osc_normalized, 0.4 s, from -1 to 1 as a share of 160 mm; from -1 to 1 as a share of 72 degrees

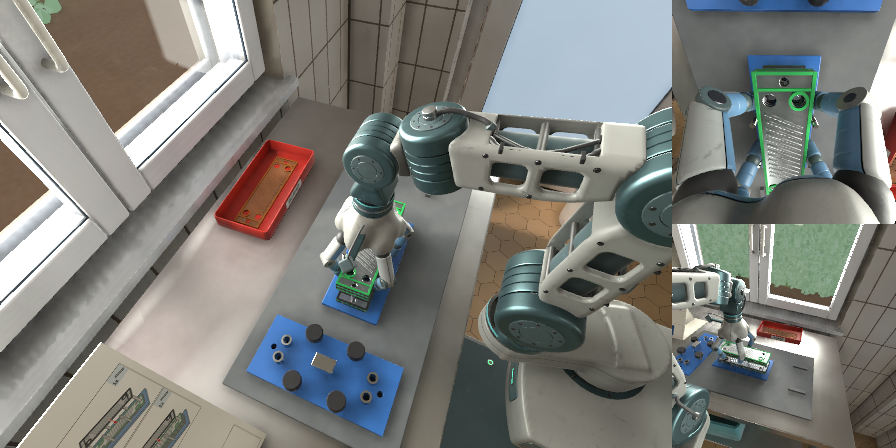R 489 59 996, 0 1 -100, 75 -66 0, 83, tips 0 -51 156, 51 0 157, 0 51 157, -51 0 157. Base. Camera 380 379 1570, 27 -52 -81, -89 -45 -2

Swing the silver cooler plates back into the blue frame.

[0.001, 0.002, -0.098, 0.000, 0.000, 0.000, 0.15, 0.000, 0.000, 0.000, 0.000, 0.000, 0.000, 0.000, 0.000, 0.000, 0.000, 0.000, 0.000, 0.000, 0.000, 0.000]
